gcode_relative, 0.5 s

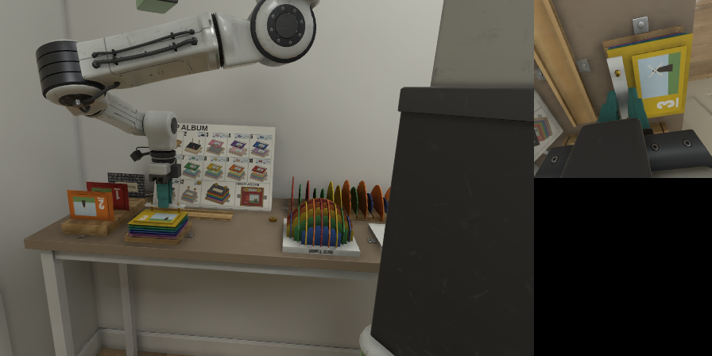R 713 131 53, 0 0 -100, -83 55 0, 17. Base. Camera -217 330 372, 84 -49 -25, -49 -87 4

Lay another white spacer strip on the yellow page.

G91 G1 X0.2 Y0.5 Z-10.0 A0.0 B0.0 C0.0 S10.2
